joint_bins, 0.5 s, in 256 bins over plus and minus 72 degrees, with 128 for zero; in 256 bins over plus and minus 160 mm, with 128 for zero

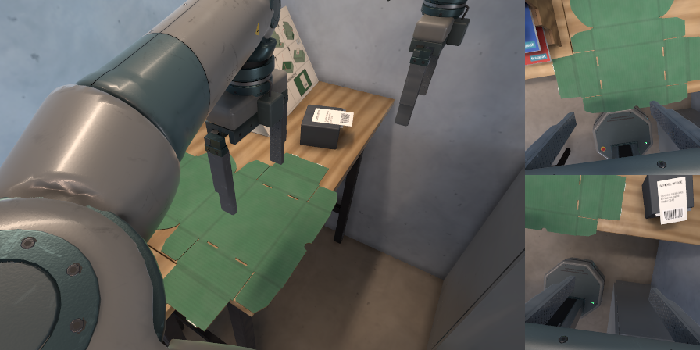R joints 140 60 -108 123 -56 98 -118, 422 -317 251, -1 0 -100, 0 -100 0, 128. L joints 114 16 -91 90 -67 96 -105, 581 12 224, -1 0 -100, 0 -100 0, 128. Torso joints 614. Base. Camera 352 310 574, 43 -60 -67, -83 -56 -3

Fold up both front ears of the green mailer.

128 128 128 128 128 128 128 255 128 128 128 127 128 128 128 255 128 127 128 128
